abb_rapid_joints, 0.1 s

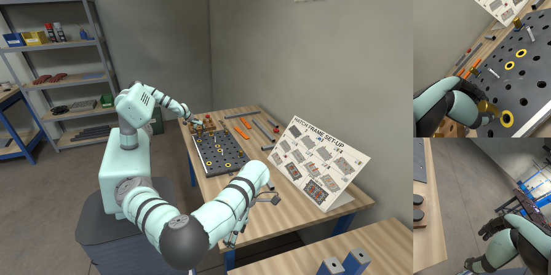R joints 128 91 -114 116 -128 152 -56, 360 -379 170, 0 0 -100, -82 -58 0, 45, tips 12 10 104, 18 68 105, 3 68 106. L joints 40 121 -53 127 78 -30 57, 421 430 64, 1 0 -100, -100 -1 -1, 17, tips 13 -25 104, 18 -55 105, 3 -55 105. Torso joints 195. Base. Camera 213 -698 762, 19 82 -54, 97 -25 -5
T_ROB_R: MoveAbsJ [128.0,90.7,-114.2,116.0,-128.2,151.8,-55.6], vmax, fine, tool0;
T_ROB_R: g_MoveTo 45.5;
T_ROB_R: Set_thumb [12.4,10.3,104.5];
T_ROB_R: Set_index [17.8,68.5,105.3];
T_ROB_R: Set_middle [3.2,68.3,105.7];
T_ROB_L: MoveAbsJ [39.9,121.0,-53.1,126.5,77.8,-29.9,56.9], vmax, fine, tool0;
T_ROB_L: g_MoveTo 17.0;
T_ROB_L: Set_thumb [13.1,-25.4,104.4];
T_ROB_L: Set_index [18.5,-55.0,104.9];
T_ROB_L: Set_middle [3.4,-54.9,105.3];
Set_torso [195.2];
Set_base [0.0,0.0,0.0];

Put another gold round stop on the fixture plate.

T_ROB_R: MoveAbsJ [128.0,90.7,-114.2,115.9,-128.2,151.8,-55.6], vmax, fine, tool0;
T_ROB_R: g_MoveTo 45.7;
T_ROB_R: Set_thumb [12.4,9.7,104.5];
T_ROB_R: Set_index [17.8,68.6,105.3];
T_ROB_R: Set_middle [3.2,68.9,105.7];
T_ROB_L: MoveAbsJ [39.5,121.2,-54.2,127.7,74.6,-28.9,59.5], vmax, fine, tool0;
T_ROB_L: g_MoveTo 1.9;
T_ROB_L: Set_thumb [14.1,-37.1,100.6];
T_ROB_L: Set_index [17.8,-48.3,103.0];
T_ROB_L: Set_middle [3.1,-49.8,103.3];
Set_base [-0.1,-0.2,0.0];
